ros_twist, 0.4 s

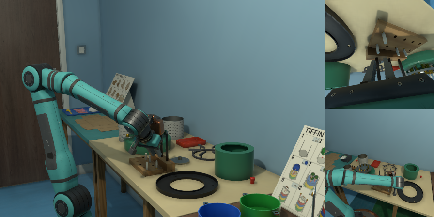R 297 -320 90, 62 16 -77, -26 97 0, 22. Camera -799 -1504 614, 68 71 -20, 72 -70 -2

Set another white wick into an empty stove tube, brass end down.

twist: {linear: {x: -0.002, y: -0.001, z: -0.064}, angular: {x: 0.00, y: 0.00, z: 0.00}}
gripper: {position: 0.022}
